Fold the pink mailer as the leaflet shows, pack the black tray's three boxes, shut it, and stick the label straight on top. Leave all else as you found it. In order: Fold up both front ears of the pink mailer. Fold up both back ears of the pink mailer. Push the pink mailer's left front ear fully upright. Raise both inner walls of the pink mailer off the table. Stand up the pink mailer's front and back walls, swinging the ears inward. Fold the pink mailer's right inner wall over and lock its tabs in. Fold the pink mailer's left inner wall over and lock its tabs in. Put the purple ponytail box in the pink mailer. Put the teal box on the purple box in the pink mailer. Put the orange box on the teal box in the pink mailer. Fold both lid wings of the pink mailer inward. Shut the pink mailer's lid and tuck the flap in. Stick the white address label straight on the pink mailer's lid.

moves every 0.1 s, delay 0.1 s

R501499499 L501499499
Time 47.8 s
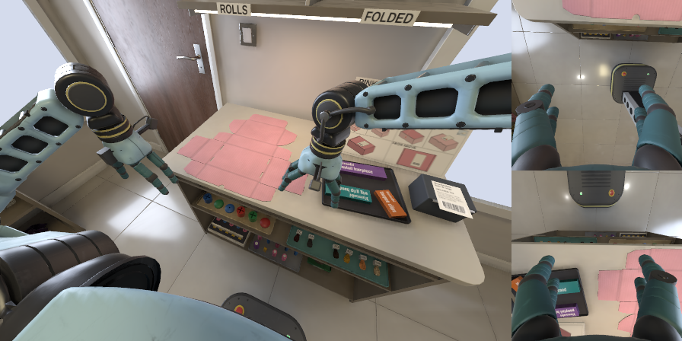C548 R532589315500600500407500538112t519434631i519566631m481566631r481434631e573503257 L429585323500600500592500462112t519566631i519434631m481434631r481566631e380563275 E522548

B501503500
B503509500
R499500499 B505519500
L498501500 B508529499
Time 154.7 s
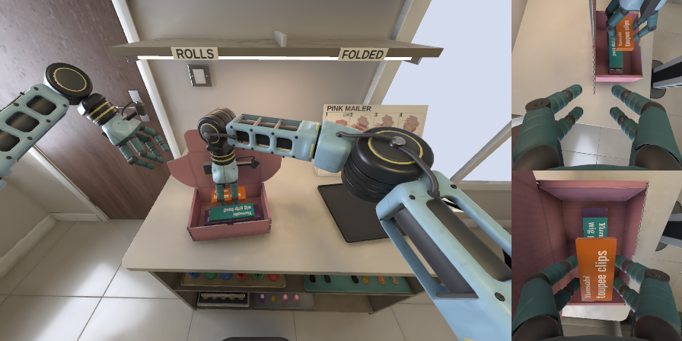C541 R478599337500600500513500401043t519470630i519530631m481530631r481470631e546542301 L427574351550587504511498401040t518528631i519472631m481472631r481528631e386553278 E500541

hold
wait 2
R502499499
R503499499
hold
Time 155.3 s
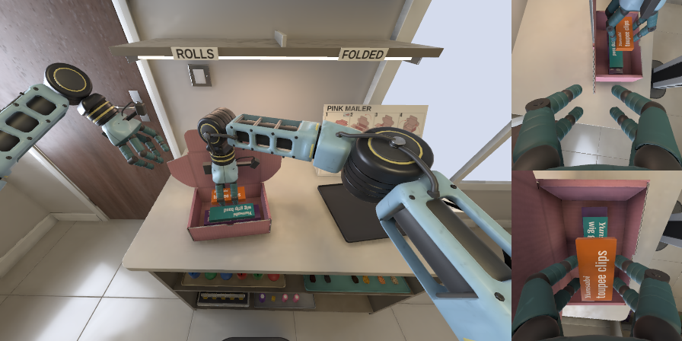C541 R478599337500600500513500401043t519470630i519530631m481530631r481470631e547542301 L427574351550587504511498401040t518528631i519472631m481472631r481528631e386553278 E500541

hold
hold
hold
R501516500
R502532501500501500500
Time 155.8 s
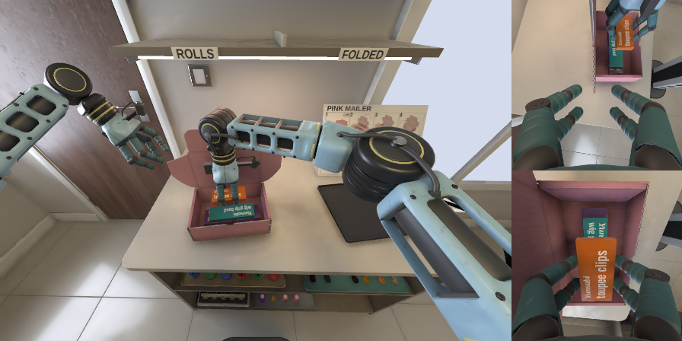C541 R479599337500600500513500401043t519470630i519530631m481530631r481470631e547542301 L427574351550587504511498401040t518528631i519472631m481472631r481528631e386553278 E500541

R502546501
R502548500
R501538499
R501525499
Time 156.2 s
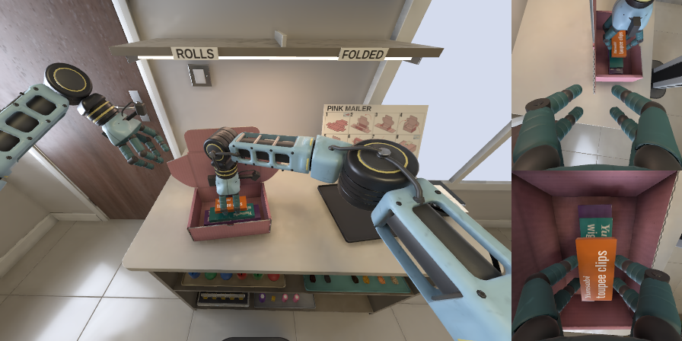C541 R479614337500600499512499401043t519470630i519530631m481530631r481470631e546549302 L427574351550587504511498401040t518528631i519472631m481472631r481528631e386553278 E500541

R501513499
hold
hold
hold
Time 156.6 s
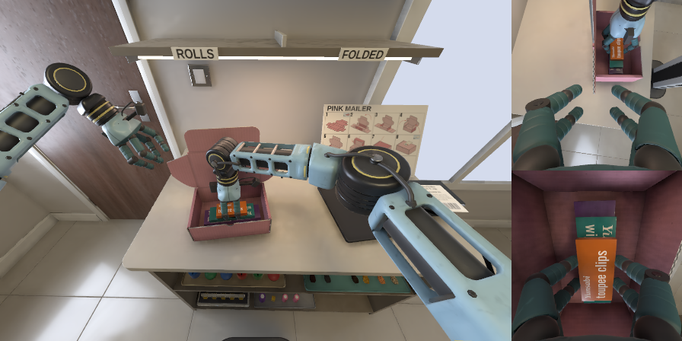C541 R479618337500600500512500401043t519470630i519530631m481530631r481470631e546551302 L427574351550587504511498401040t518528631i519472631m481472631r481528631e386553278 E500541

hold
R501498499t500505499i500490498m500490498r500510498
Rt500499500i500499500m500499500r500499500
R501497499t500498500i500502500m500502500r500498500
R501496498t500497500i500504500m500504500r500497500
R501490498
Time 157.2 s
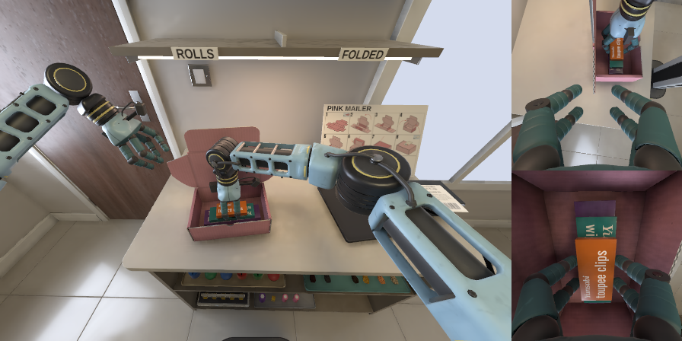C541 R479617337500600500512500401048t519467630i519532631m481532631r481467631e546551302 L427574351550587504511498401040t518528631i519472631m481472631r481528631e386553278 E500541

R501481498
R502463498i500502500m500502500
R506447497500500501500
R519440495500499504500r500499500
